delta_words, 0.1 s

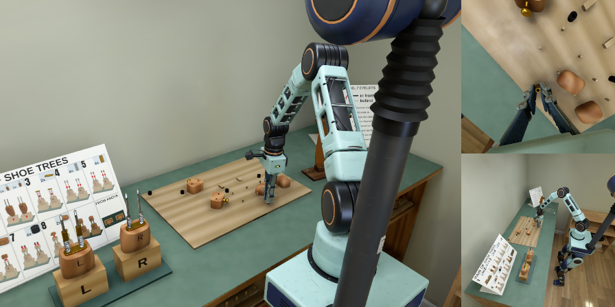R 162 772 1135, -1 100 0, -27 0 96, 12. Base. Camera 811, 1 47 88, 100 -3 0

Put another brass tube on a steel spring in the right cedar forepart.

R up 13 close 11 B500500500
